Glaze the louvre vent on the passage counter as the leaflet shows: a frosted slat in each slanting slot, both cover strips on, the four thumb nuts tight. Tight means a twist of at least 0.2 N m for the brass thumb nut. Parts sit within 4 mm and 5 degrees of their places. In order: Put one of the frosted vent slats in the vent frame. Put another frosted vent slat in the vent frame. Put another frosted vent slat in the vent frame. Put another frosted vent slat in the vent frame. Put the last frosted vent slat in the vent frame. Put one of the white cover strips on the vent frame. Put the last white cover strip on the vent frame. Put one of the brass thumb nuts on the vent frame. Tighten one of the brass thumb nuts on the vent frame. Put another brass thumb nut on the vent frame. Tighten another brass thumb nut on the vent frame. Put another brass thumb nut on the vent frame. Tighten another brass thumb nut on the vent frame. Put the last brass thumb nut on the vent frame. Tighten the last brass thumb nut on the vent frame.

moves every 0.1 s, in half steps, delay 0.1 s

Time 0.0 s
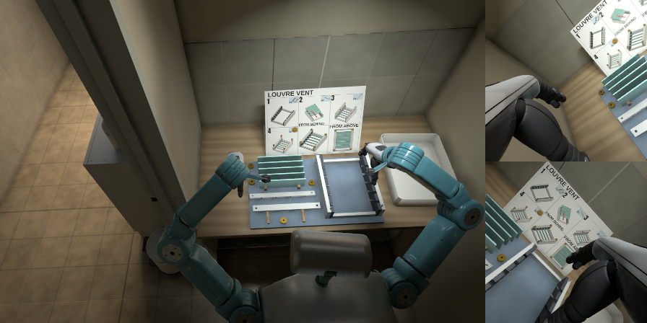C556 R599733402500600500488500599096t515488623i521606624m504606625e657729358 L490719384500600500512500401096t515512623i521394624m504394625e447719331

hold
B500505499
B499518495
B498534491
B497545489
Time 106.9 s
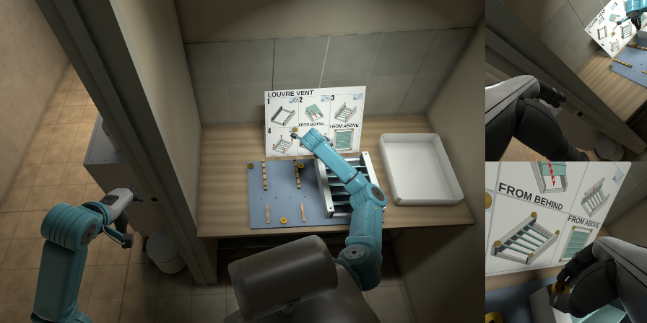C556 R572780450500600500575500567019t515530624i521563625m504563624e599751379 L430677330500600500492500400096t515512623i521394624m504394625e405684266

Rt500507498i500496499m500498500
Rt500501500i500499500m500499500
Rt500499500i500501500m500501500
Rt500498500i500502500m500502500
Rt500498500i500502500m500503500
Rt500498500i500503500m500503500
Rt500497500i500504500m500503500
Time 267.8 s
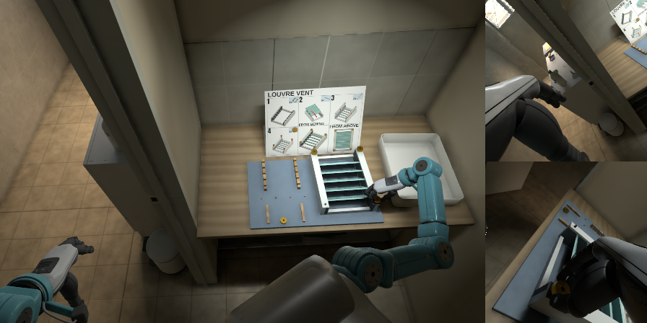C556 R619779396500600500401500510019t515529624i521563625m504564626e630739329 L419660291500600500518500402096t515512623i521394624m504394625e413672231

R500502500500546500500t501508498m500495498
R499504502500592500500
R499502502502610501500t501509498i500495499
R499502502502612501500t501510497m500495498
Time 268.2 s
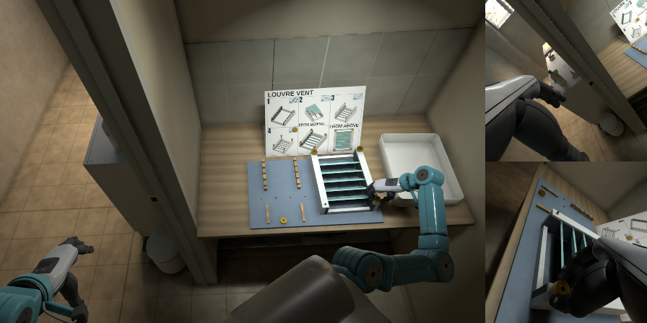C556 R619780396501600500413501550019t515529624i521563625m504563625e629743321 L419660291500600500518500402096t515512623i521394624m504394625e413672232

R499502502500614503500i500494498
R499502502500614503500t502511497
R499502504500612500500
R499502504500612500500e464544492
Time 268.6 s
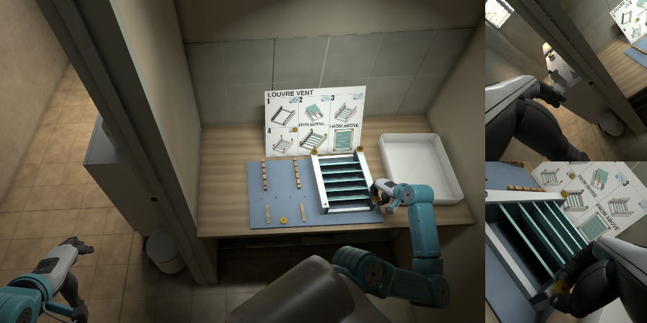C556 R619780396500600499488501599018t515530624i522562625m504563625e624753305 L419660291500600500518500402096t515512623i521394624m504394625e413672232

R500502503502612501500
R502502504502612501500
R502500504500612500500
R502500504498604499500
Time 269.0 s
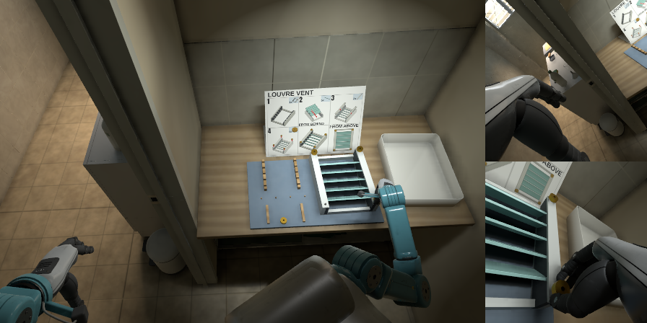C556 R619780397499600500564500577018t515529624i522562625m504563625e615762312 L419660291500600500518500402096t515512623i521394624m504394625e413672231

R502500504498566499500
R500500503500526497500
hold
hold
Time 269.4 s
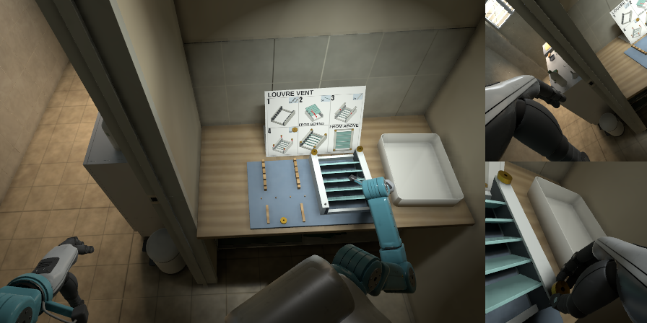C556 R619780397500600501584499554018t515529624i522562624m504563625e612764319 L419659291500600500518500402096t515512623i521394624m504394625e413672231

Rt501509498i499497499m500497499
Rt501503500i500499500m500499500
Rt500499500i500501500m500501500
Rt500499500i500501500m500501500
Rt500499500i500502500m500502500
Rt501498500i500503500m500503500
Rt501496500i500504500m500504500
Rt501496499
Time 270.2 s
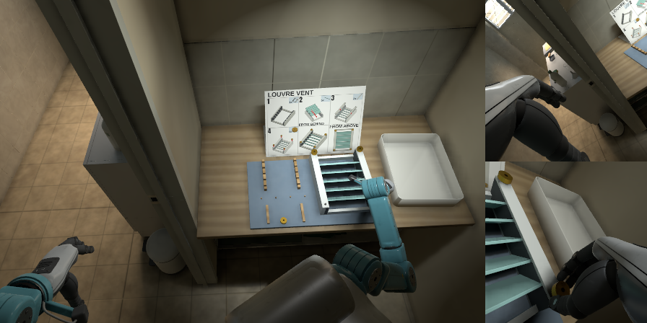C556 R619780397500600500584499554025t515526625i522565625m504566625e612764319 L419660291500600500518500402096t515512623i521394624m504394625e413672231

Rt500498500m500503500
Ri500502501m500502500
R501500498499492502500t500502500m500501500
R500500497499454502500
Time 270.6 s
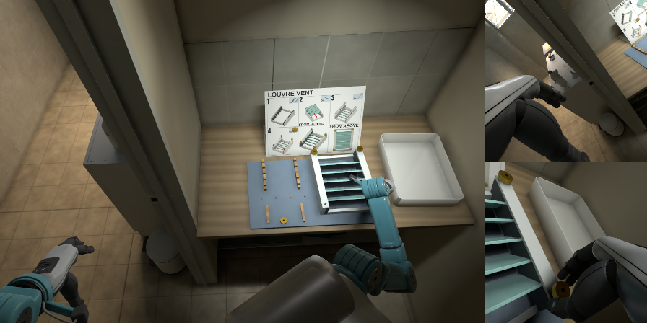C556 R619780397500600500584500555031t515523624i522568625m504569625e612764319 L419660291500600500518500402096t515512623i521394624m504394625e413672231

R501502496500414500500i499500500
R501500496502394501500
R502498497502388501500
R501498498502388501500
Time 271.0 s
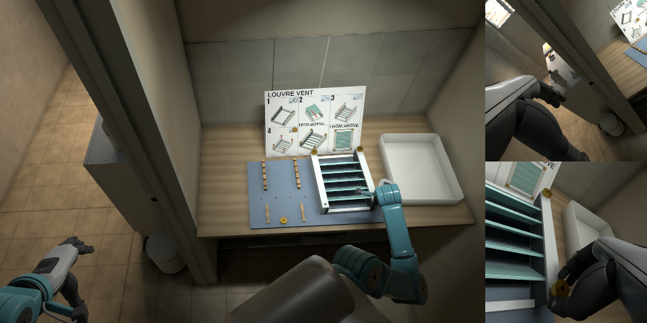C556 R619780396500600499536501593029t515525624i521569625m504569625e620758306 L419659291500600500518500402096t515512623i521394624m504394625e413672231

R500498500502388501500
R500498500502388501500
R502500501502388501500e529458542
R502500501502388501500
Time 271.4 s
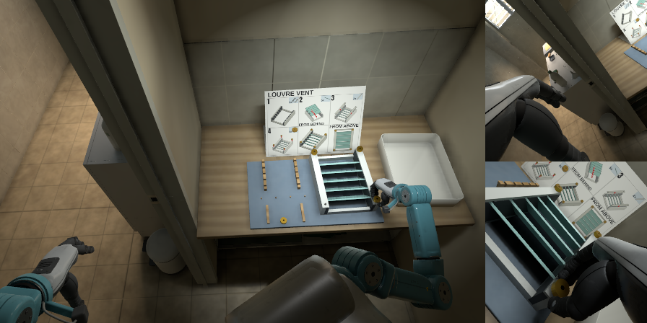C556 R619780396501600499457501590029t515525624i521568625m504569625e628747308 L419659291500600500518500402096t515512623i521394624m504394625e413672231

R499500502502388501500t500502500i500497500m500497500
R500500500500388500500i500498500m500499500
R500498500500404500500t500506499i500496499m500498499
R500498500500480500500t500503500i500497500m500496500
